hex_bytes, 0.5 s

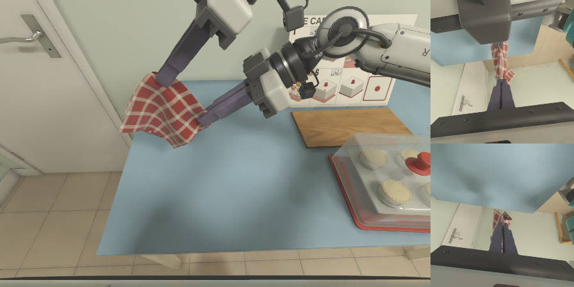R -22 275 285, -79 62 -2, 3 0 -100, 4. L -87 179 288, -67 74 -2, 3 0 -100, 2. Base. Head 0 52. Camera 1297, 0 79 62, 100 0 0

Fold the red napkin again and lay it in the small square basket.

800800800800800800FEE800800800800800800FFF800800800800800
